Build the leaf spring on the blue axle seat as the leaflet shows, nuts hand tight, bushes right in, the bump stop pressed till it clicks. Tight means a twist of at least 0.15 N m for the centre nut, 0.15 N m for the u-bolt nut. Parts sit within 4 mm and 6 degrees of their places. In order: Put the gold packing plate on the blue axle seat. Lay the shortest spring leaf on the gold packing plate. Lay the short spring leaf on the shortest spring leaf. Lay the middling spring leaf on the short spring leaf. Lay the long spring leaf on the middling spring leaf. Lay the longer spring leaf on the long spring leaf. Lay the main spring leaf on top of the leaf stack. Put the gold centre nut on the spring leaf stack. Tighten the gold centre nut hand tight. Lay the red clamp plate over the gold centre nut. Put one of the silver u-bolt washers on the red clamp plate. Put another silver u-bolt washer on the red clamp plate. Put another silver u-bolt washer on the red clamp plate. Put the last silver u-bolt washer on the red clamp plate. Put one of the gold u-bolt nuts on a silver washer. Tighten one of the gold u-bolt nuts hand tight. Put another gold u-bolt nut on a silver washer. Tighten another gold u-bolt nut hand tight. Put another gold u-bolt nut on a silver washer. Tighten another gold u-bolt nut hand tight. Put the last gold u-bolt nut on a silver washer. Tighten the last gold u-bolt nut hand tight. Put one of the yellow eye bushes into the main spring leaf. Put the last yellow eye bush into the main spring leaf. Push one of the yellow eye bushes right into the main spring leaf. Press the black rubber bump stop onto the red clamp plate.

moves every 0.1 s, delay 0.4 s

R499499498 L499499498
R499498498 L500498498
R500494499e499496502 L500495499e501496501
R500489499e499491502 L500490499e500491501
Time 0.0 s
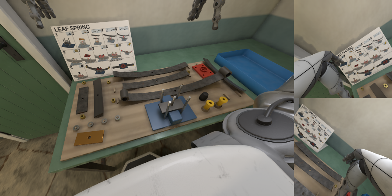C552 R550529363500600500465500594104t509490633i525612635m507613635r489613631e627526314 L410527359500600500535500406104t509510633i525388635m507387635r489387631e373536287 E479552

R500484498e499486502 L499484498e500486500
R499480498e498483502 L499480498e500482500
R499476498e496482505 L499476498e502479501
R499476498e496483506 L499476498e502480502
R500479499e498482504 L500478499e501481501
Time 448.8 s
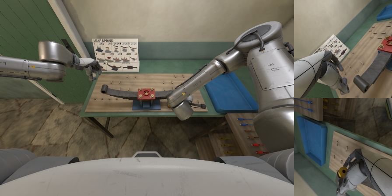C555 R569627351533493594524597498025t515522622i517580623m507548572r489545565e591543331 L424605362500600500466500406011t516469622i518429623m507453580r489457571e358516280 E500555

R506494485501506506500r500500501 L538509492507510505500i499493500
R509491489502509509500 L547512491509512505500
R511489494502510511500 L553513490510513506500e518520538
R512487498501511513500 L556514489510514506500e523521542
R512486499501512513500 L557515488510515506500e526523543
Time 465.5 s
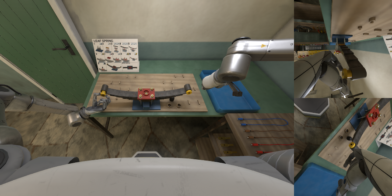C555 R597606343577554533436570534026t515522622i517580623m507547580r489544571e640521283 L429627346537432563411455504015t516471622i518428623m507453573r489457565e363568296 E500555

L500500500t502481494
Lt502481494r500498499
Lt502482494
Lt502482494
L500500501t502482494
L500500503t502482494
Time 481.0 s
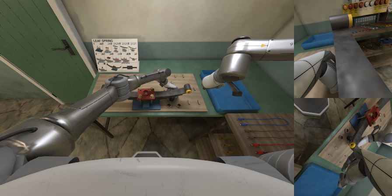C555 R597606343577554533437569534000t518540623i519562623m507547580r489544572e639521282 L549666363507590458401501486022t515476622i518423623m507453580r489457571e464589324 E500555

Lt501487497i502513495m500500496r500500497
Lt501482495i503517493
Lt501483496m500500497r500500497
Lt501482496i503517494m500500497r500500497
Lt501483496m500500497r500500497
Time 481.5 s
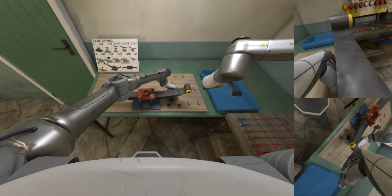C555 R597606343577554533437569534000t518540623i519562623m507547580r489544572e639521282 L549666363507590458401501486018t516474622i518426623m507453578r489456570e464589324 E500555

Lt501483496m500500497r500500497
Lt501483495m500500497r500499497
L498495500t501483495m500500497r500499497
L498490503t501483495m500500497r500499497
L497487507t501483495m500500497r500499498
L495486509t501483495m500499498
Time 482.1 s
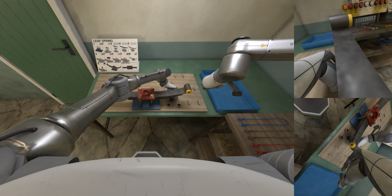C555 R597606343577554533437569534000t518540623i519562623m507547580r489544572e639521282 L549666363507590458401501486017t516473622i518427623m507453573r489456564e464589324 E500555

L494486509t501483495m500499498r500498499
L494485509t501483495
L494482508t501483495
L495477507t501483495
L496471506t501483495e501482508
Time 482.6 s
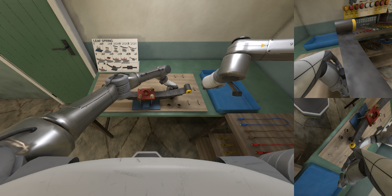C555 R597606343577554533437569534000t518540623i519562623m507547580r489544572e639521282 L548661366507590458401502486018t516473622i518427623m507452568r489455561e466586325 E500555

L497463506t501483495e498478509
L498457507t501483495e496477510
L498456506t501483495
L496457505499500500500t501483495
L494460503t501483495
